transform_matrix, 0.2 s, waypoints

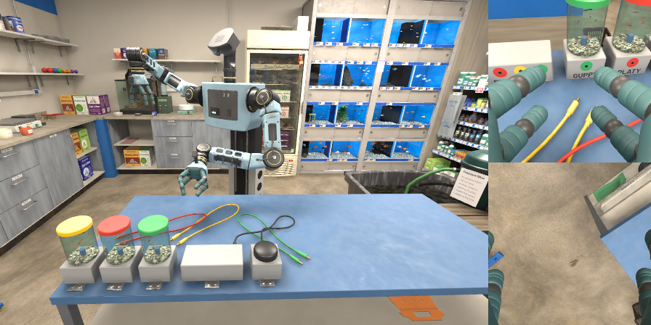R 337 -345 1282, 0 0 -100, 0 100 0, 112, tips 19 -66 131, 19 66 131, -19 66 131, -19 -66 131. L 518 180 1021, 82 47 -33, 50 -87 0, 36, tips 19 26 131, 19 -26 131, -19 -27 131, -19 26 131. Base. Camera 1017 765 1411, -77 -53 -35, -57 82 1
right matrix: -1.000 0.001 -0.001 0.337 0.001 1.000 0.002 -0.345 0.001 0.002 -1.000 1.282; gripper: 0.112; thumb: 0.019 -0.066 0.131; index: 0.019 0.066 0.131; middle: -0.019 0.066 0.131; ring: -0.019 -0.066 0.131
left matrix: 0.284 0.498 0.819 0.518 0.166 -0.867 0.470 0.180 0.944 0.003 -0.329 1.021; gripper: 0.036; thumb: 0.019 0.026 0.131; index: 0.019 -0.026 0.131; middle: -0.019 -0.027 0.131; ring: -0.019 0.026 0.131
base: 0.000 0.000 0.000

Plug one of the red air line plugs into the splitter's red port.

right matrix: -1.000 0.001 0.000 0.337 0.001 1.000 0.002 -0.345 0.000 0.002 -1.000 1.281
left matrix: 0.284 0.498 0.819 0.518 0.165 -0.867 0.470 0.180 0.945 0.002 -0.328 1.021; middle: -0.019 -0.026 0.131; ring: -0.019 0.027 0.131
base: 0.035 -0.048 -0.039
